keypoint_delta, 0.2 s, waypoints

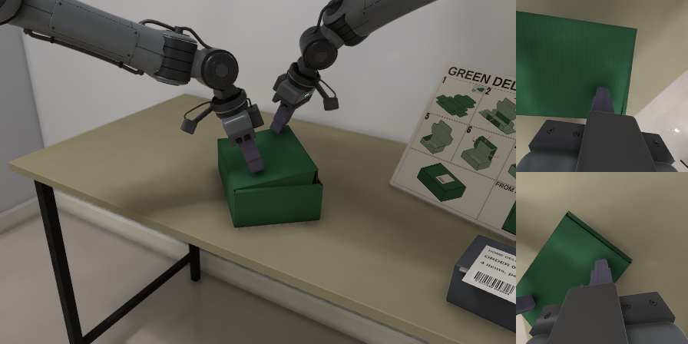R 53 399 1019, -35 91 23, 52 -1 85, 0. L 4 415 848, 37 93 3, 11 -2 -99, 0. Base. Camera 522, 1 45 89, 100 -2 0

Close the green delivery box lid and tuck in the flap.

R500502500498500496502500504 L500501500500499495499499504 B500500500
